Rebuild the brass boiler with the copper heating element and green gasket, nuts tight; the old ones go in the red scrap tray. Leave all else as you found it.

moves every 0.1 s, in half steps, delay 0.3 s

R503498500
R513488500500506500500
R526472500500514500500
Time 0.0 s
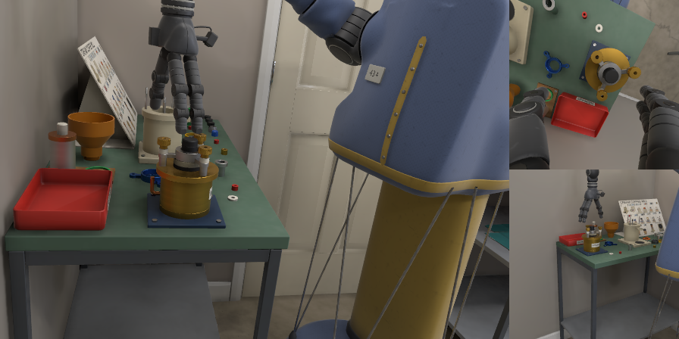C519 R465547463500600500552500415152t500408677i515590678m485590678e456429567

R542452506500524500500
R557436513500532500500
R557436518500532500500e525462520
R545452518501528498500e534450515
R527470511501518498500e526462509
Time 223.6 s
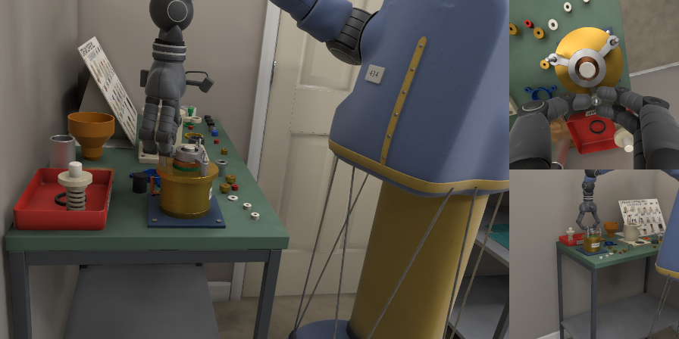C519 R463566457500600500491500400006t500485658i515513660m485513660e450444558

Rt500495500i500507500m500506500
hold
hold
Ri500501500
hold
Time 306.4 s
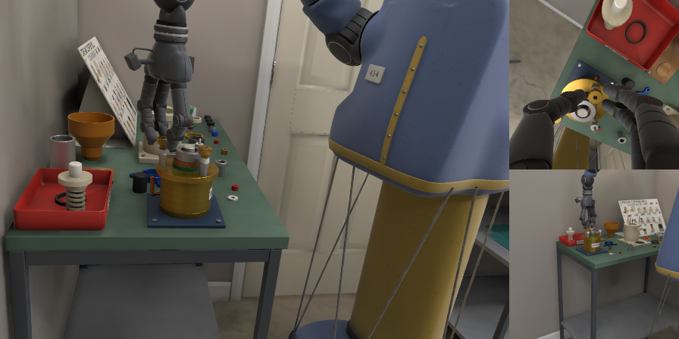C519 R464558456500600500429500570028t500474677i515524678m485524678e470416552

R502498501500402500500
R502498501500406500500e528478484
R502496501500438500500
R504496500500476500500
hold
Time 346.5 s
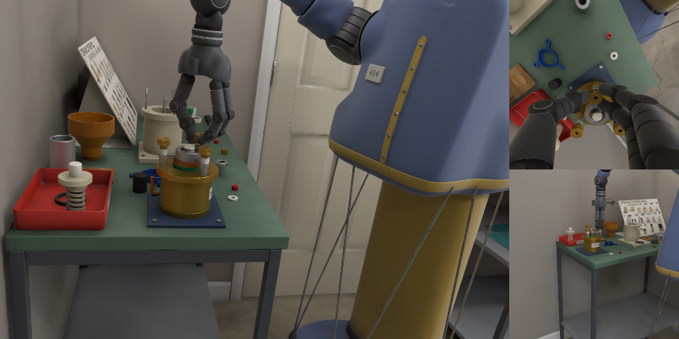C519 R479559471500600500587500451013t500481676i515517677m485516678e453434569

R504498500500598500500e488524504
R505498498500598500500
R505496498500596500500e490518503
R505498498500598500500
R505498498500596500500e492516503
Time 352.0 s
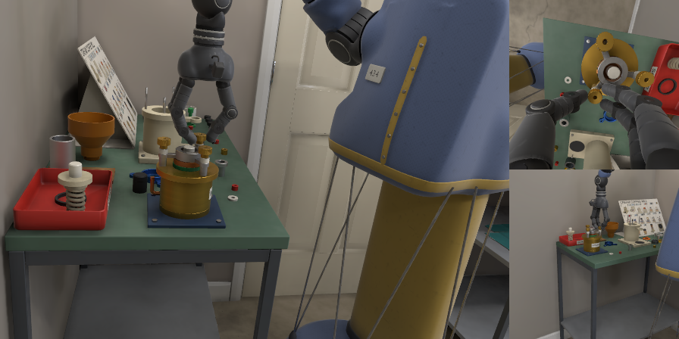C519 R480559471500600500405500469021t500478677i515522677m485521678e471410563

R501498498502550501500i500496500m500495500
R503498497500578500500i500501500m500494500e482518506
R503498497500594500500t500502499i500498499m500498499
R503498499500598500500t500508497i500495498m500495497
R503498497500598500500t500512495i500491497m500491496e480524507
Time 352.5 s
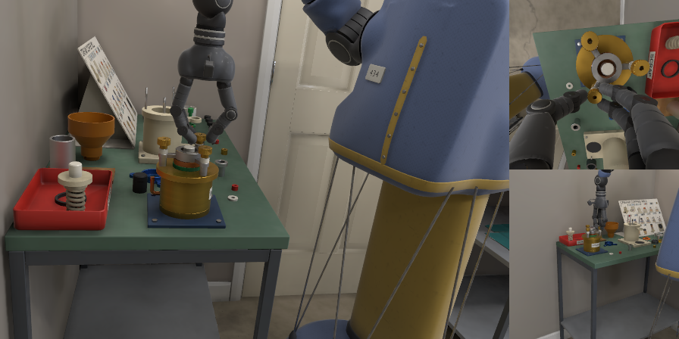C519 R480558471500600500400500499017t500478677i515517678m485516679e470412563

R503498497500598500500t500514495i500490497m500489496
R503496497501596503500i500492497
R501496498501598503500t500512496e481522505
R501498498500598500500
R501496498500598500500e482524508
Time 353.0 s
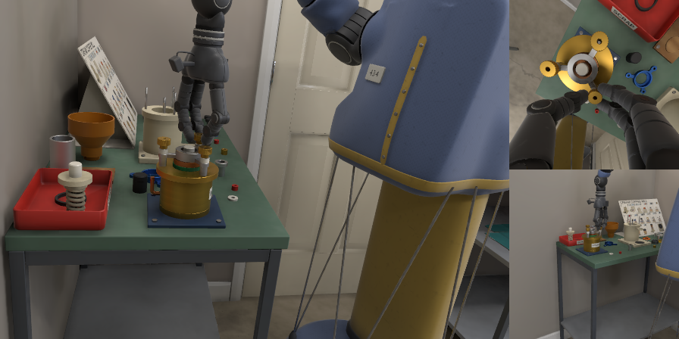C519 R479559470500600500438500579013t500480676i515515678m485515678e465417565

R500496500500600500500
R503498499500598500500e484522507
R502498501502598501500
R502496501502596501500
R502496501500598500500e486522507
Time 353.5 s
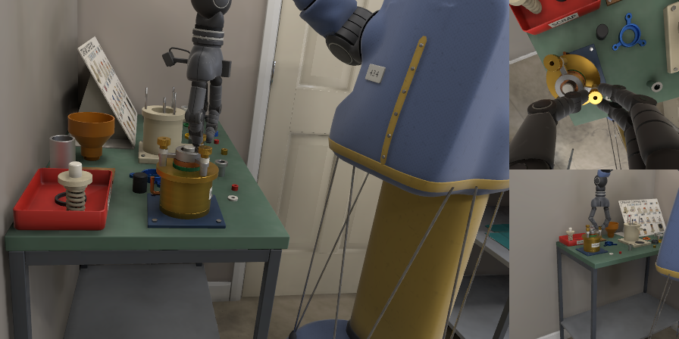C519 R479559470500600500525500597013t500480676i515515677m485516678e460423567

R502496501499598502500
R502496501501598503500
R502498501502596501500e486522503
R502498501500598500500
R502496501500598500500e486520507
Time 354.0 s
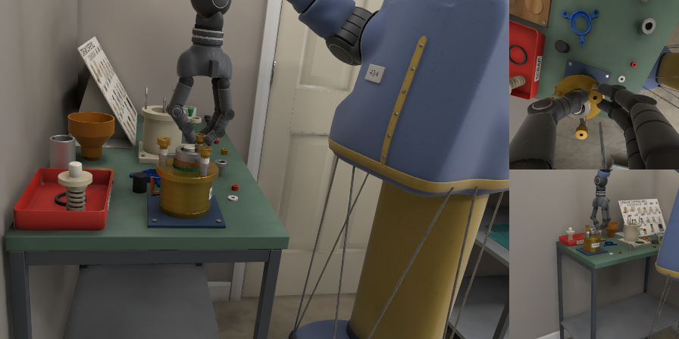C519 R479559471500600500592500539013t500480676i515515677m485516678e457428568

R504496502500598500500
R504496500502598501500
R504496500502598501500e488520502
R504496500502598501500m500488495
R504496500500598500500e490520504
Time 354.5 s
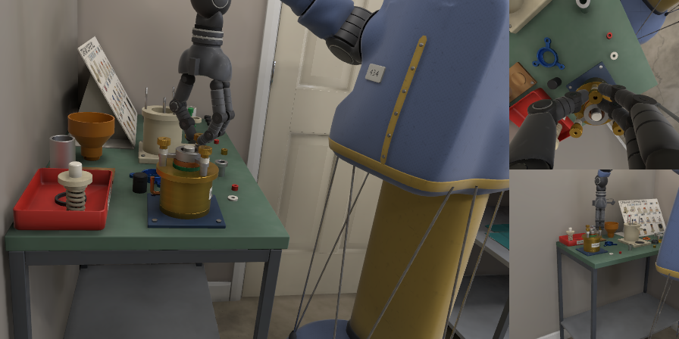C519 R479559471500600499587500451013t500480676i515515677m485516679e453434570

R503498499500496500500
Ri500495498
hold
hold
hold
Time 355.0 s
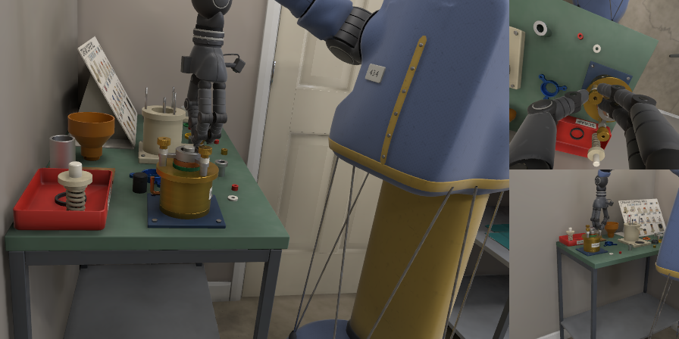C519 R479559471500600500555500416013t500480676i515514677m485517678e451438570

Rt500510496m500489496
R503496499t500505498i500497499m500495498
Rt500499500i500501500m500501500
Rt500498500i500502500m500502500
Rt500497500i500503500m500503500
Rt500496500i500504500m500504500
Rt500491500i500511500m500511500
Rt500494500i500513500m500509500
Rt500496500i500508501
hold
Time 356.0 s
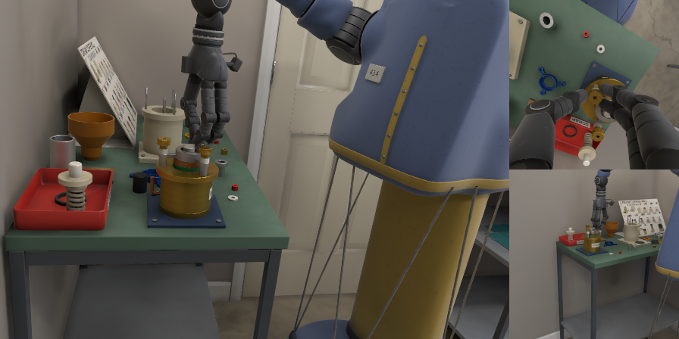C519 R479559471500600500559500419020t500476677i515518678m485520678e451437570

hold
R503484499i500499500
R503468499
R502458501500502500500
R500458500500506500500e512478513
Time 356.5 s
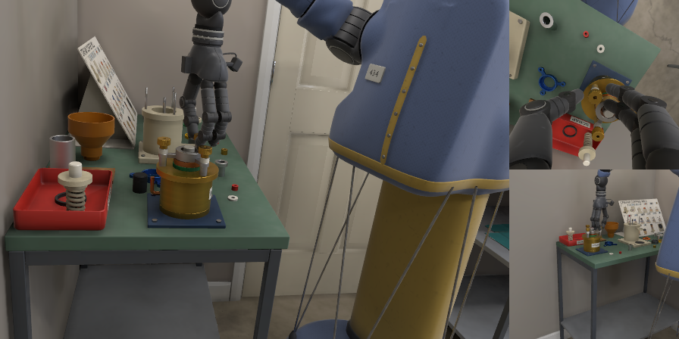C519 R479559471500600500559500419036t500470677i515529678m485529679e451437570

R479466504500516500500e507486520
R452478511502526501500
R425500519500532500500
R407520522499532502500
R406548524499530502500
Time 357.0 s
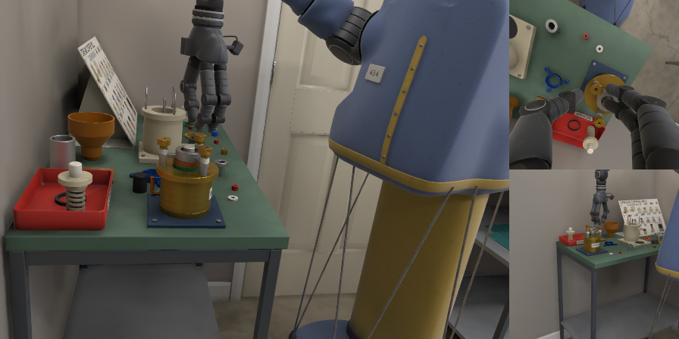C519 R477550472500600500554500416036t500470677i515529678m485529679e454432573

R418570520501528503500e474550515
R442590515501524503500e473556502
R462604508499520502500e470566494
R481596505499516502500e473562493
R493572501499512502500e482546492
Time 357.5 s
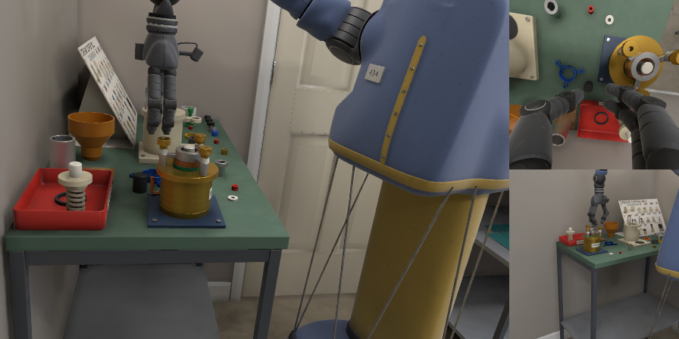C519 R454559477501600500528500404036t500470677i515529678m485529679e448441581

R502540501e489530495
R504514500
hold
hold
R501508498
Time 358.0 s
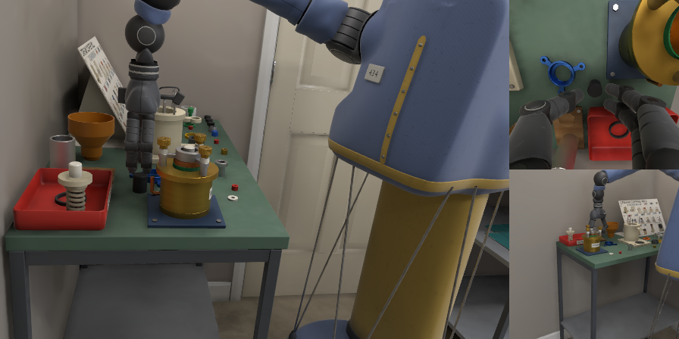C519 R447580479500600500515500401036t500470677i515529678m485529679e443454579

R500520500
R500528500
R503526499
R503520499
R504512500
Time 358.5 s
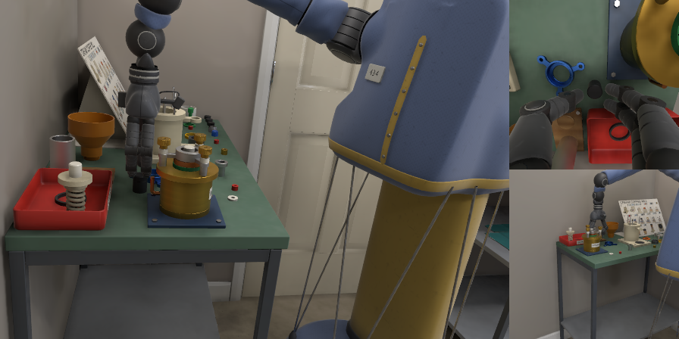C519 R447583479500600500515500401036t500470677i515529678m485529679e442456579

R504506500
hold
hold
hold
Rt500505500i500494500m500494500
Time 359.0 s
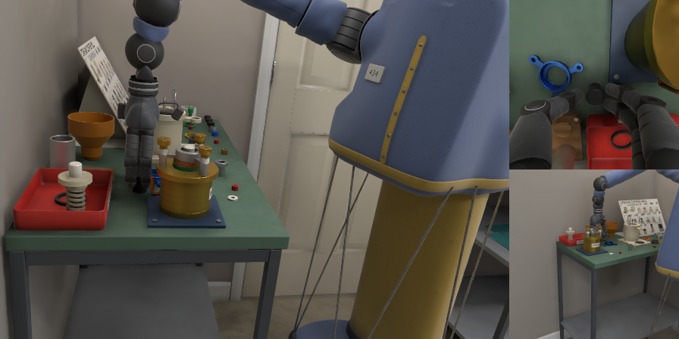C519 R447588479500600500515500401036t500470677i515529678m485529679e441459578

hold
Rt500505500i500494500m500494500
Rt500505500i500494500m500494500
Rt500505500i500494500m500494500
Rt500500499i500499500m500494500
Rt500504499i500497499m500497499
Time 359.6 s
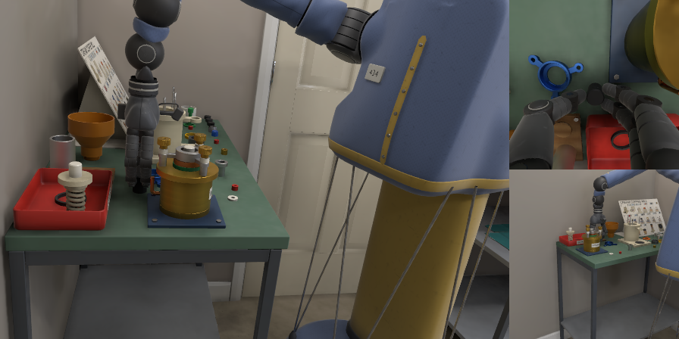C519 R447588479500600500515500401025t500475677i515523678m485523679e441459578

Rt500509497i500494497m500495497
Rt500512496i500492497m500493497
Rt500509497i500494498m500494498
R503488499m500494498
R503474499i500493498
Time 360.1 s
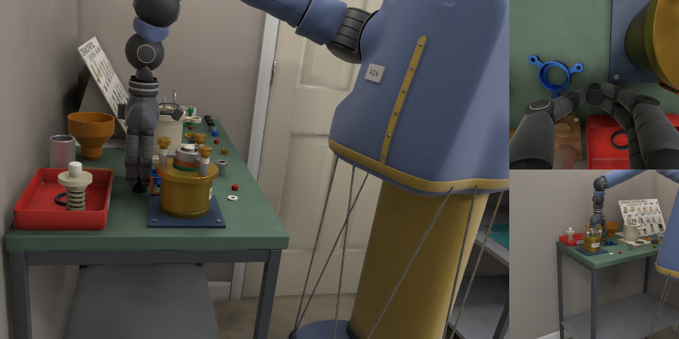C519 R447588479500600500515500401021t500477677i515520678m485520678e441459578

R504450500500498500500m500493497e510472506
R508426497500492500500e516456509
R512406492500484500500t500509497e520450504
R521400485502480501500m500493498e522446498
R533404477502480501500t500510496i500492497e524446488
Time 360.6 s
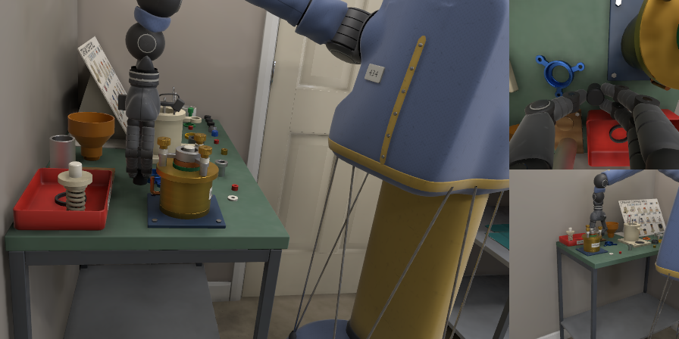C519 R447581479500600500517500401021t500477676i515520678m485520678e442456579

R545408469500476500500t500511496i500491497m500491497e526446478
R557422461500474500500e526452468
R567434452501472498500t500511496e525458456
R574452446503468499500
R574470446500466500500
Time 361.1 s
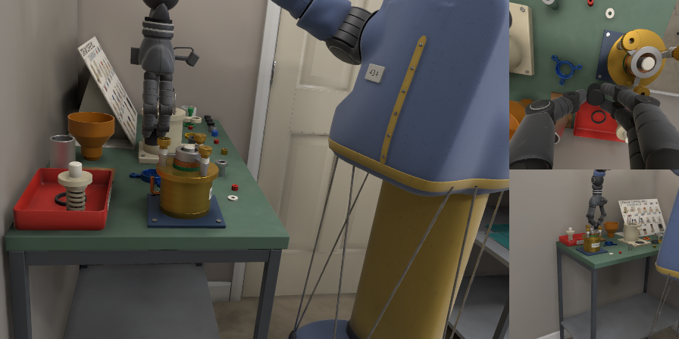C519 R455556473499600499536500407020t500478676i515520678m485520678e449440578

R566490456500466500500
R547508470500466500500
R529514482501474498500e504502476
R514508493499488497500
hold
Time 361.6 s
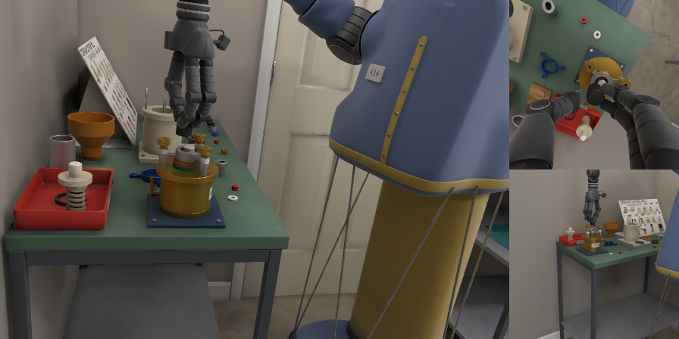C519 R473548460499600500562501422020t500478676i515520678m485520678e455432564

R502496501
hold
R503500499
R502506501
R501508503
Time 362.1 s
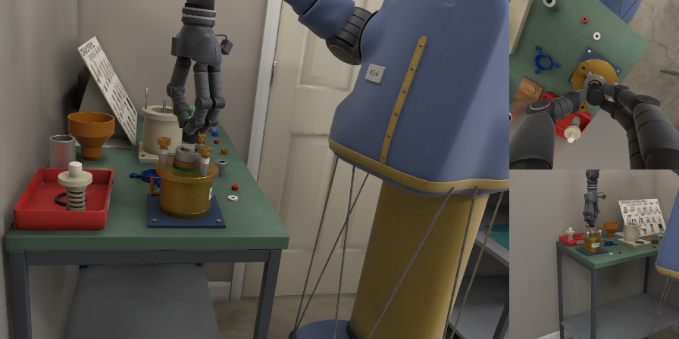C519 R475550459500600500569500427020t500478676i515520678m485520678e456431561

R502508501
R503508499
R503508499
R503508499
R503510499
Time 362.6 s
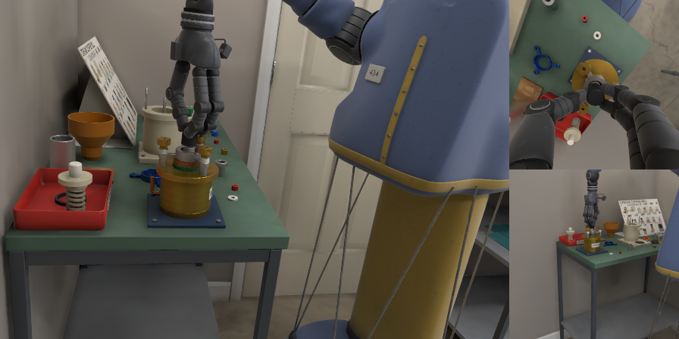C519 R475552459500600500568500427020t500478676i515520678m485520678e455433561

R503510499
R504510502
R504510502
R502512501
R500516500
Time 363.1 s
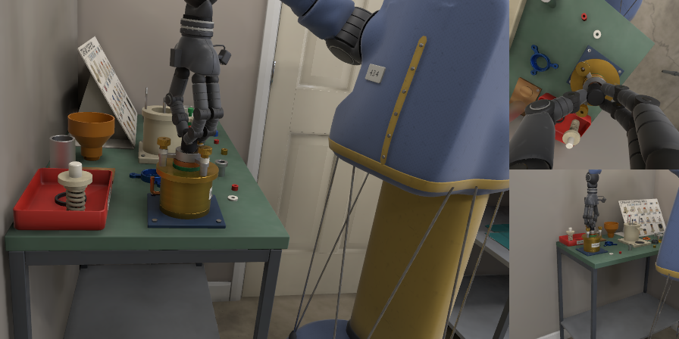C519 R475555459500600500568500427020t500478676i515521678m485520678e454435561

R500518500
R500518500
hold
hold
R499512502
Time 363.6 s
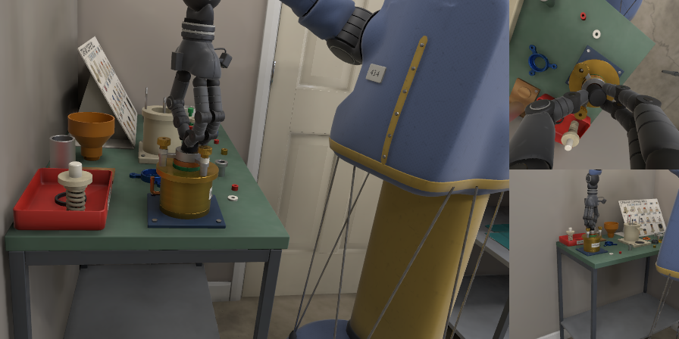C519 R476556459500600499569499427019t500480675i515523678m485521678e453436560

hold
R499508502
R499502502
R499496502
R499494502
R500494500
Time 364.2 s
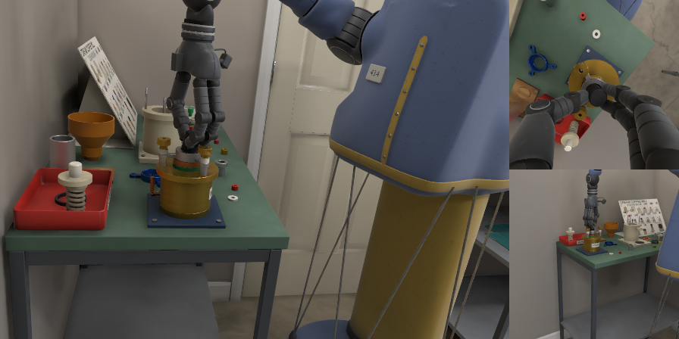C519 R476556459500600499569499427020t500480675i515523678m485521678e453436560

hold
R502496501
hold
hold
R502498501499500497500
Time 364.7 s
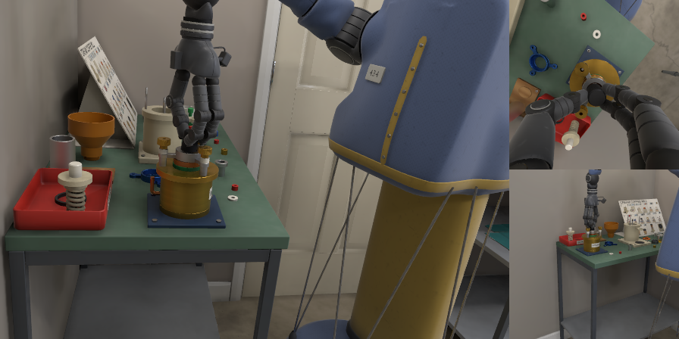C519 R475555459501600500568499427020t500479676i515522678m485520678e454436561

R499496502497500492500
R499496502495500487500
R497498501493500484500
R499500502496500488500
R502502501499500493500
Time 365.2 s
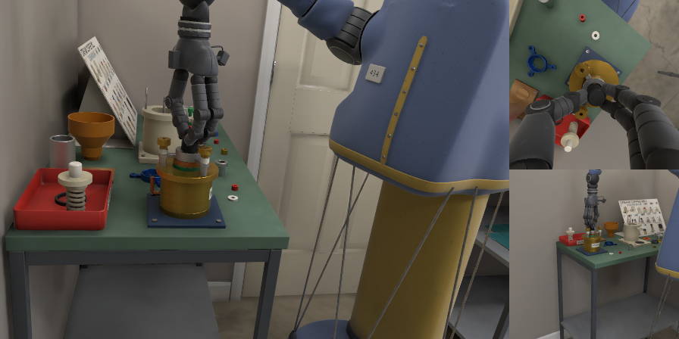C519 R475555459505600498568495427020t500479676i515522678m485520678e452437563

R503504499
R503506499
R503508499
R503498499
hold
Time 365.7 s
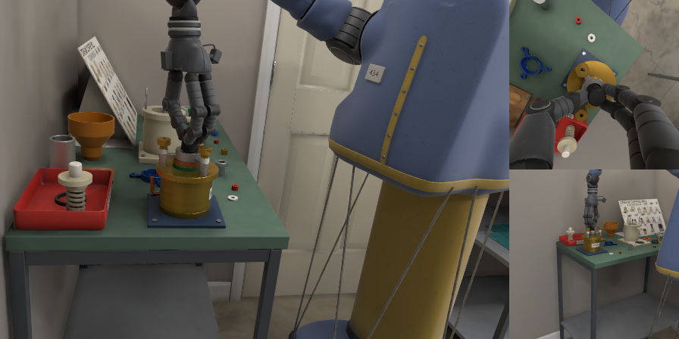C519 R475556459512599495568488428020t500479675i515522678m485520678e450441568

hold
Rt500511496i500491497m500492497
hold
hold
hold
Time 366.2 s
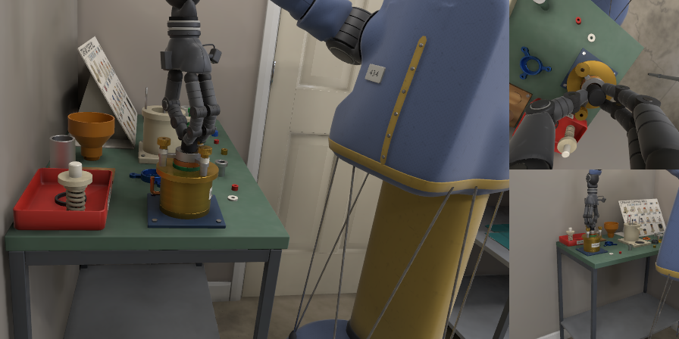C519 R475555459512599496568488427020t500479675i515522678m485520678e450441568

R504498502
R506496502
R506496500
R506496500
R506498500
R504500500
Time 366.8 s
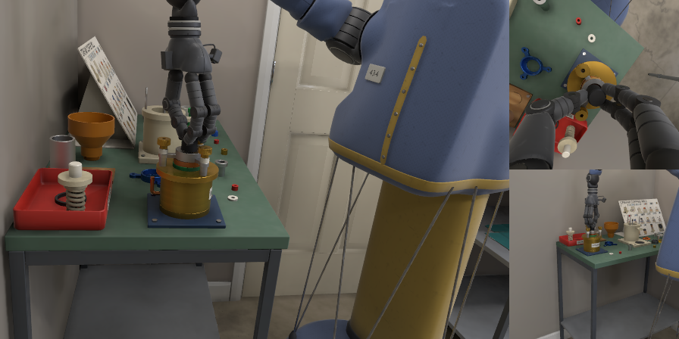C519 R475555460512599496568488427020t500479675i515522678m485520678e450441568

R503504499
R503504499
R503504499
R504504500
R504506500
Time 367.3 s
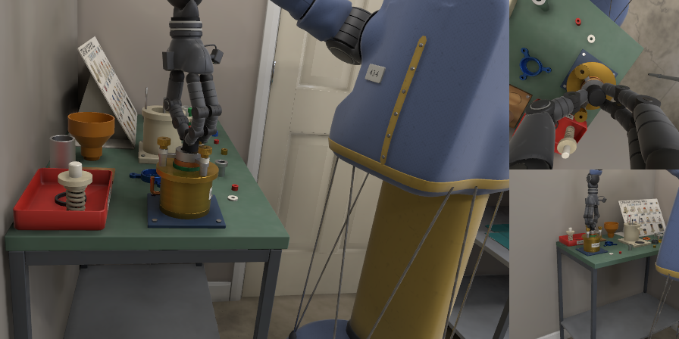C519 R475556460512599496568488427020t500479675i515522678m485520678e449441568

R503506499
R502506501
R504506502
R504504500
hold
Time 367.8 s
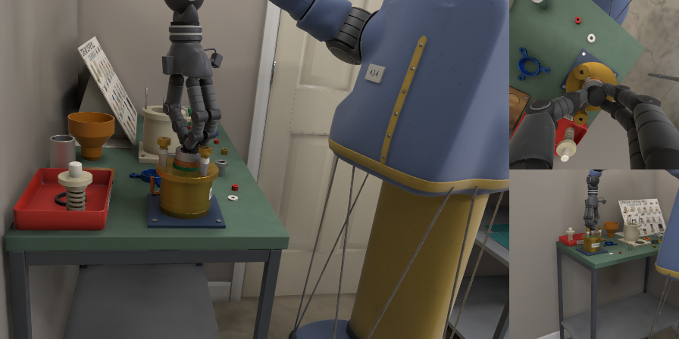C519 R475558460512599496568488427020t500479675i515522678m485520678e449443568

hold
R503500499t500507498i500494498m500495499
Rt500502500i500499500m500499500
R503498499t500499500i500501500m500501500
R503496499t500497500i500502500m500502500
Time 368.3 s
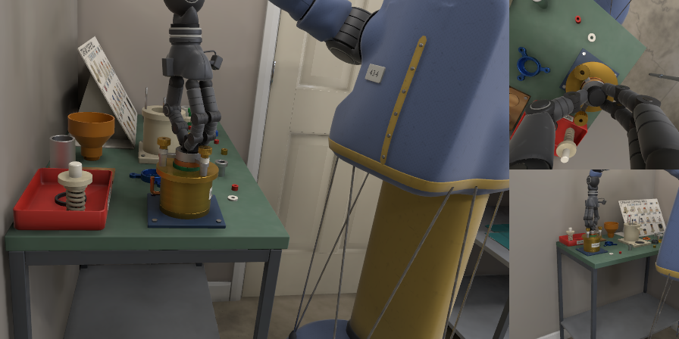C519 R475558460512599496568489427020t500479675i515522678m485521678e449443567

R503490499501500503500t500496500i500503500m500503500
R503484499503500508500t500495500i500506500m500506500
R505476498504500512500t500494500i500505499
R506474496504500512500t500496501
R506472496504500512500i500501500
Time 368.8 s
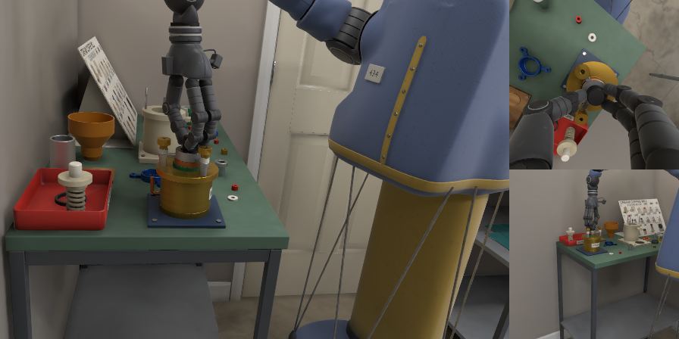C519 R475557460511599496568490427027t500475676i515525679m485524678e449442567

R503476497504500510500m500501500
R503484497503500508500i500499500e515478485
hold
hold
hold
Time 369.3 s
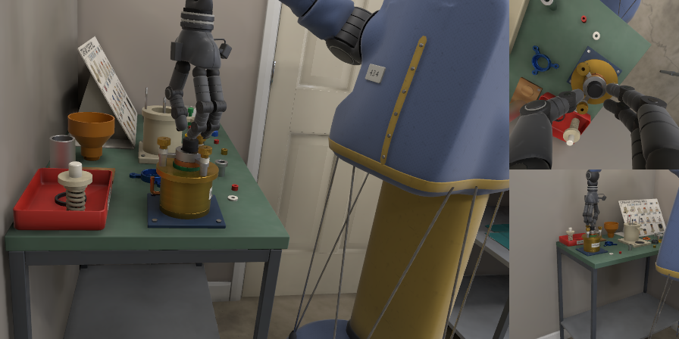C519 R475551459500600500568499427036t500470677i515529679m485528678e454435562

R506472502t500492500i500508500m500508500
R509446504t500483500i500516500m500516500
R520432508t500476500i500523500m500523500e523456518
R533434516t500480500i500520500m500520500e539434520
R543438522e540440525
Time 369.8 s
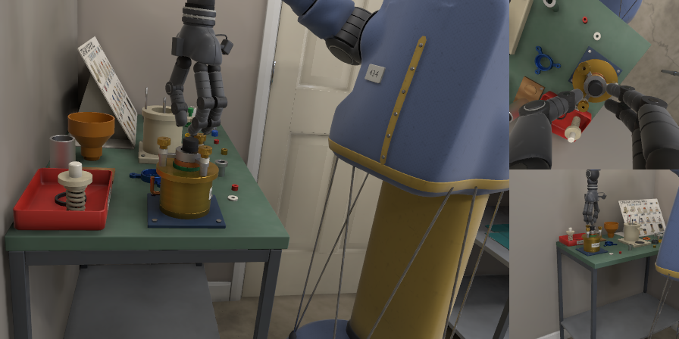C519 R475548459500600500568500427043t500466677i515532678m485532678e455432562

R551446529e525462528
R554456531e514476529
R554458531501500498500e512480529
R551464529e512484524
R546470525
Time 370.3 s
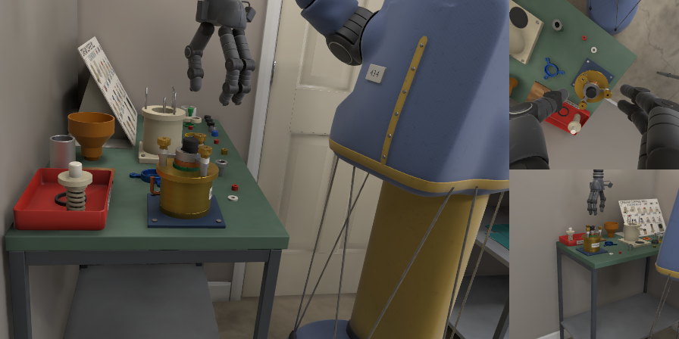C519 R485532465499600499569500427089t500444677i515555678m485555678e464418568

R529482514
hold
hold
hold
R504498500
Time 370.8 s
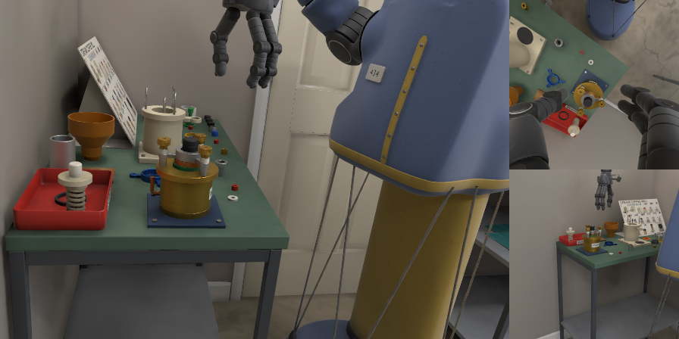C519 R496525471500600499569500427089t500443677i515555678m485555678e467413575

hold
hold
hold
hold
hold
